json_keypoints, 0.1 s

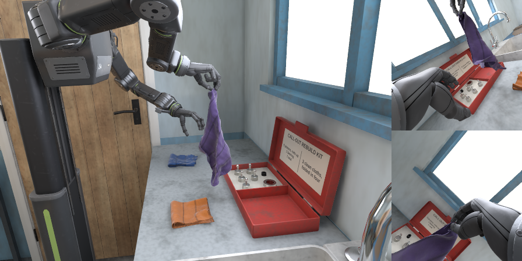R 481 -71 399, 46 7 -88, 87 13 47, 0, tips 14 38 102, 19 49 104, 5 48 104, -9 36 47, -18 35 43. L 422 122 202, 26 -42 -87, -80 41 -44, 55, tips 13 -6 104, 17 -74 105, 3 -74 105, -11 -74 102, -23 -75 91. Base. Camera 348 -926 514, 8 96 -28, 99 -9 -5
{"right": {"points": [425.3, -79.1, 505.0, 472.1, -72.0, 394.3, 489.6, -69.4, 403.6], "thumb": [14.2, 37.6, 101.7], "index": [19.1, 48.5, 104.4], "middle": [5.3, 47.6, 104.0], "ring": [-8.5, 35.9, 46.9], "little": [-18.2, 34.8, 43.1]}, "left": {"points": [390.6, 171.8, 306.0, 391.8, 136.9, 185.1, 452.4, 106.2, 218.2], "thumb": [12.7, -5.7, 104.4], "index": [17.3, -73.8, 105.2], "middle": [3.0, -73.9, 105.3], "ring": [-10.5, -74.5, 102.4], "little": [-23.2, -75.5, 91.2]}, "base": [0.0, 0.0, 0.000]}

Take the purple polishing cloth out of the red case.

{"right": {"points": [424.9, -79.3, 505.2, 471.7, -72.2, 394.5, 489.2, -69.6, 403.8], "thumb": [14.9, 49.6, 96.1], "index": [17.9, 40.6, 101.4], "middle": [4.9, 40.5, 100.5], "ring": [-8.7, 36.1, 46.5], "little": [-17.6, 33.9, 43.9]}, "left": {"points": [417.7, 175.9, 315.1, 403.6, 126.6, 200.3, 468.5, 100.1, 228.6], "thumb": [12.7, -5.4, 104.4], "index": [17.3, -74.0, 105.2], "middle": [3.0, -73.6, 105.3], "ring": [-10.6, -74.3, 102.4], "little": [-23.1, -74.2, 91.4]}, "base": [0.0, -0.1, 0.000]}
